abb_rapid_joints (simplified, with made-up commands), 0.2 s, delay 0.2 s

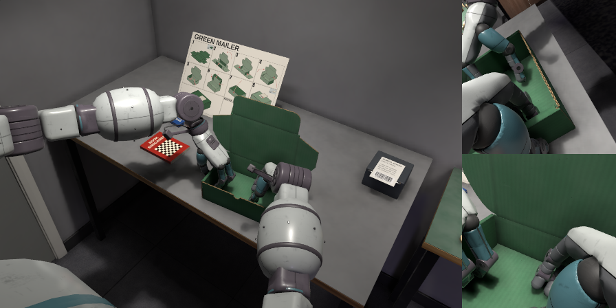R joints 42 13 -35 75 43 -58 18, 767 32 29, -15 39 -91, 96 28 -4, 26, tips 22 34 153, 30 81 154, 6 80 153. L joints 61 35 -63 71 85 -67 -58, 727 182 37, -2 14 -99, -14 98 14, 17, tips 23 -55 151, 30 -92 155, 6 -93 154. Torso joints 562. Base. Camera 51 -365 900, 62 43 -66, 58 -82 2
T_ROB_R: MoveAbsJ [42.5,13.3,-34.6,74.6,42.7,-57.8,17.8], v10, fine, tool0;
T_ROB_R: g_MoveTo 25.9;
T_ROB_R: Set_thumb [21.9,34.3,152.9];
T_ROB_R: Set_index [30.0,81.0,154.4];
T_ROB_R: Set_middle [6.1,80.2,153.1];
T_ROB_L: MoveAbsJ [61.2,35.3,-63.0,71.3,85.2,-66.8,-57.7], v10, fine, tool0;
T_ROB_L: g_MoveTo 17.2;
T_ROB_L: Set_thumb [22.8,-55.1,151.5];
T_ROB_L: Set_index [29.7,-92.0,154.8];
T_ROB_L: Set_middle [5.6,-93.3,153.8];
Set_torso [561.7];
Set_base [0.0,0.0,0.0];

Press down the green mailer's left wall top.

T_ROB_R: MoveAbsJ [42.4,13.2,-34.6,74.3,42.9,-57.9,17.8], v30, fine, tool0;
T_ROB_R: g_MoveTo 26.8;
T_ROB_R: Set_thumb [21.6,33.5,153.2];
T_ROB_R: Set_middle [4.8,82.4,155.8];
T_ROB_L: MoveAbsJ [59.7,37.5,-57.8,73.1,91.7,-64.7,-59.5], v200, fine, tool0;
T_ROB_L: g_MoveTo 0.3;
T_ROB_L: Set_thumb [22.7,-62.3,149.3];
T_ROB_L: Set_index [29.7,-87.4,154.8];
T_ROB_L: Set_middle [5.6,-88.2,153.8];
Set_base [0.0,-0.1,0.0];
